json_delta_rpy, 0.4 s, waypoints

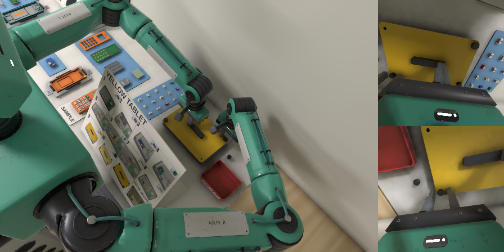R 604 -206 40, -1 0 -100, 0 100 0, 32. L 541 -71 51, 0 0 -100, 0 100 0, 0. Base. Camera 113 -391 948, 40 30 -87, 74 -66 11

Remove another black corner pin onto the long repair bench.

{"right": {"position": {"x": 0.0, "y": -0.2, "z": -0.8}, "rotation": {"roll": 0.0, "pitch": -0.6, "yaw": 0.0}, "grip": 0.00}, "left": {"position": {"x": 0.0, "y": 0.4, "z": -7.9}}, "base": {"forward": 0.1, "left": 0.0, "turn_left": 0.0}}
